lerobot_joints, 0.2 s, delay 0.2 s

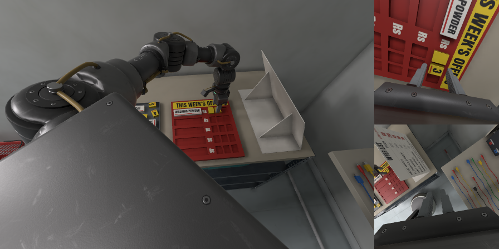R joints -55 147 68 82 -75 26 114, 625 -275 470, 23 19 -96, 47 -88 -6, 20. L joints 71 30 -89 63 -74 -11 85, 590 306 59, 0 0 -100, 60 80 0, 48. Torso joints 838. Base. Head 44 58. Camera 101 47 720, 38 37 -85, 70 -72 0
{"right_j1.pos": -55.0, "right_j2.pos": 146.7, "right_j3.pos": 68.4, "right_j4.pos": 81.8, "right_j5.pos": -74.8, "right_j6.pos": 26.2, "right_j7.pos": 113.5, "right_grip.pos": 18, "left_j1.pos": 70.7, "left_j2.pos": 29.5, "left_j3.pos": -89.0, "left_j4.pos": 62.6, "left_j5.pos": -74.5, "left_j6.pos": -11.0, "left_j7.pos": 84.9, "left_grip.pos": 43, "t1.pos": 838.5, "forward.pos": 0.0, "left.pos": 0.0, "turn_left.pos": 0.0, "pan.pos": 44.1, "tilt.pos": 57.7}

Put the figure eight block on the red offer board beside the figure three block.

{"right_j1.pos": -55.1, "right_j2.pos": 146.6, "right_j3.pos": 68.4, "right_j4.pos": 81.9, "right_j5.pos": -74.7, "right_j6.pos": 26.1, "right_j7.pos": 113.5, "right_grip.pos": 18, "left_j1.pos": 72.8, "left_j2.pos": 44.9, "left_j3.pos": -95.6, "left_j4.pos": 89.0, "left_j5.pos": -71.9, "left_j6.pos": -11.8, "left_j7.pos": 111.8, "left_grip.pos": 43, "t1.pos": 839.4, "forward.pos": 0.1, "left.pos": 0.0, "turn_left.pos": 0.0, "pan.pos": 44.0, "tilt.pos": 57.7}
